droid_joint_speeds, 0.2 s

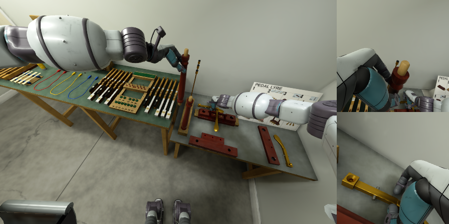R joints 83 46 -107 75 -148 35 -94, 799 -361 0, 3 3 -100, 97 -24 2, 13, tips 24 35 134, 26 82 135, 8 54 93. L joints 112 47 -100 120 54 -34 106, 657 -52 477, -6 -73 -68, -100 7 1, 9, tips 22 -38 153, 23 -80 154, 9 -56 79. Torso joints 524. Base. Camera 156 3 789, 59 2 -81, 3 -100 0

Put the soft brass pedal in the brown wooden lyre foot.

[0.00, 0.00, 0.00, 0.00, 0.00, 0.00, 0.00, 0.95, 0.000, 0.020, 0.000, 0.005, -0.020, 0.000, 0.000, 0.000, 0.000, 0.00, 0.00, 0.00, 0.00, 0.00, 0.00, 0.00, 1.00, 0.000, 0.000, 0.000, 0.000, 0.000, 0.000, 0.000, 0.000, 0.000, 0.000, 0.000, 0.000, 0.00]
